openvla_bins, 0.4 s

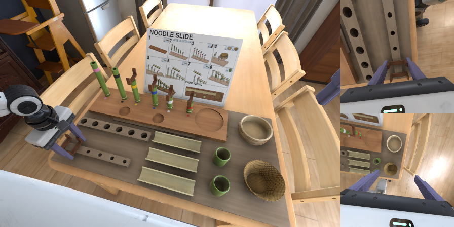R 359 -18 276, 0 62 79, 97 19 -15, 128. L -359 127 575, 0 62 79, -26 76 -60, 65. Base. Head 14 52. Camera 1280, 0 -62 -79

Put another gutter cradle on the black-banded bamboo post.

128 128 128 128 128 128 255 129 115 113 128 128 128 110 128 128 128 128 128
